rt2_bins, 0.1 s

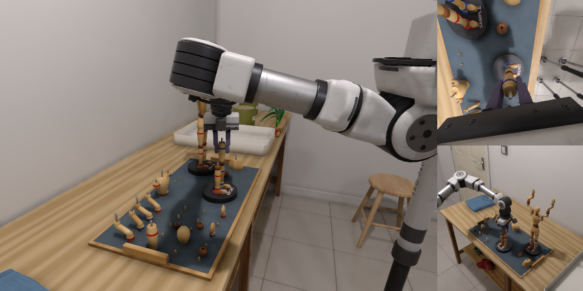R 654 -269 173, -3 -2 -100, -96 -26 3, 26. Base. Camera 395 523 486, 30 -89 -34, -94 -33 1

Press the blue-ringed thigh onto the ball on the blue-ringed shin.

0 128 128 128 128 128 128 252 128 128 128
